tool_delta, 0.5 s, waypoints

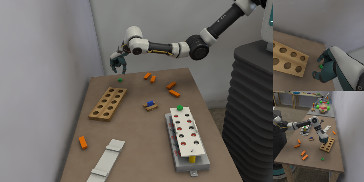R -145 542 1028, 0 100 1, -88 0 47, 20, tips 15 22 124, 15 71 125, 7 43 74, -10 40 66, -21 39 60. Base. Camera 667, -6 55 83, 99 10 0

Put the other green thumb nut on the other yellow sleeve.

R418565579500501476499t500499500i500500500m500500500r500500499l500500500
